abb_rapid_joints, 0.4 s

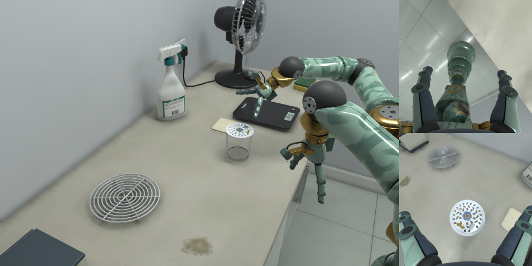R joints 85 119 -66 125 90 -48 105, 326 -421 174, 79 -5 -60, -7 -100 0, 83, tips 0 -72 80, 0 73 80. L joints 120 9 -81 85 -66 104 -9, 356 -51 214, 0 0 -100, 0 -100 0, 83, tips 0 50 96, 0 -49 97. Torso joints 337. Camera 694 352 643, -25 -80 -55, -95 30 0
T_ROB_R: MoveAbsJ [85.4,118.8,-65.9,124.5,90.2,-48.0,105.4], vmax, fine, tool0;
T_ROB_R: g_MoveTo 83.2;
T_ROB_R: Set_thumb [0.0,-71.9,80.4];
T_ROB_R: Set_index [0.0,73.2,79.6];
T_ROB_L: MoveAbsJ [120.0,9.1,-81.5,85.0,-66.4,103.6,-9.4], vmax, fine, tool0;
T_ROB_L: g_MoveTo 83.2;
T_ROB_L: Set_thumb [0.0,49.7,96.4];
T_ROB_L: Set_index [0.0,-49.3,96.7];
Set_torso [337.3];

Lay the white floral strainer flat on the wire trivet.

T_ROB_R: MoveAbsJ [80.1,121.8,-61.1,124.7,94.2,-44.7,104.0], vmax, fine, tool0;
T_ROB_R: Set_thumb [0.0,-73.4,79.6];
T_ROB_R: Set_index [0.0,72.6,80.2];
T_ROB_L: MoveAbsJ [120.5,8.9,-78.6,85.8,-67.0,105.7,-7.5], vmax, fine, tool0;
Set_torso [296.1];
